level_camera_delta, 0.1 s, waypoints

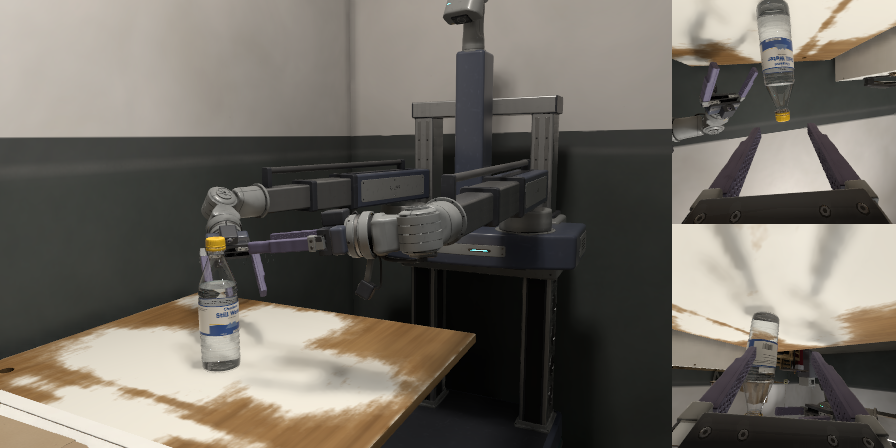R -182 266 1001, 27 57 -77, 95 -1 32, 80. L -108 156 875, -94 11 31, -32 0 -95, 68. Camera 1129, 0 14 99, 100 2 0

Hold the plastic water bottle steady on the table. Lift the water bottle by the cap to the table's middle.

done
